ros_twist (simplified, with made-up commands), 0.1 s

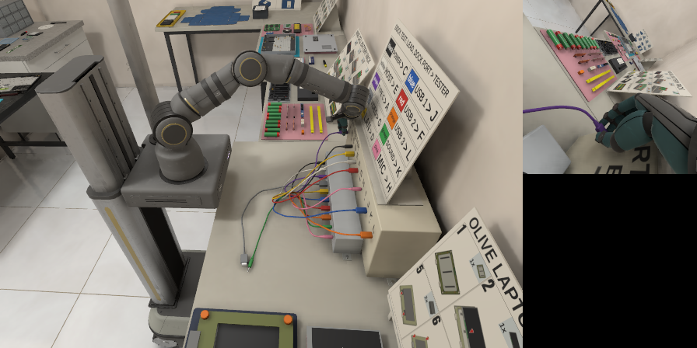R 570 221 136, 13 3 -99, -10 99 1, 7, tips 15 30 104, 21 50 106, 5 49 105. Base. Camera 389 -711 776, -9 74 -67, 100 8 -5

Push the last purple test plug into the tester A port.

twist: {linear: {x: 0.001, y: 0.005, z: 0.006}, angular: {x: 0.00, y: 0.00, z: 0.00}}
gripper: {position: 0.000}
thumb: {thumb_x: 0.000, thumb_y: 0.000, thumb_z: 0.000}
index: {index_x: 0.000, index_y: 0.000, index_z: 0.000}
middle: {middle_x: 0.000, middle_y: 0.000, middle_z: 0.000}
cmd_vel: {linear: {x: 0.000, y: 0.000}, angular: {z: 0.00}}
